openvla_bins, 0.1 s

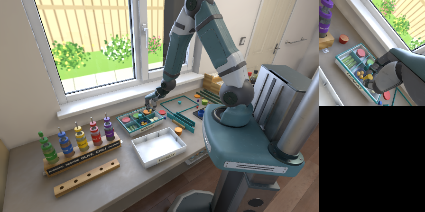R -50 26 975, -1 85 53, -73 -37 57, 8, tips 15 35 123, 21 60 125, 4 57 124. Base. Camera 1518, 2 -85 -53

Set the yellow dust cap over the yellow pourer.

111 129 114 129 118 122 0 128 128 128 128 128 128 128 128 128 128 128 128
